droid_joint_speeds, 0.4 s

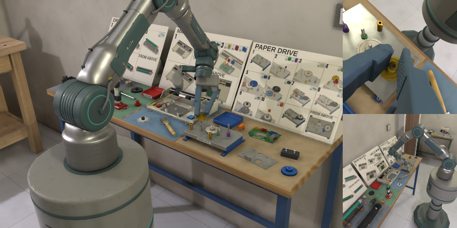R joints 19 48 91 -17 82 -18, 429 -213 95, -70 -6 -72, -12 99 3, 13. Torso joints 219. Base. Camera -778 -559 741, 83 31 -46, 33 -94 -6

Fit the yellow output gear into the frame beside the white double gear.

[-0.01, 0.00, 0.00, 0.01, 0.00, 0.00, 0.88, 0.000, 0.000, 0.000, 0.000]
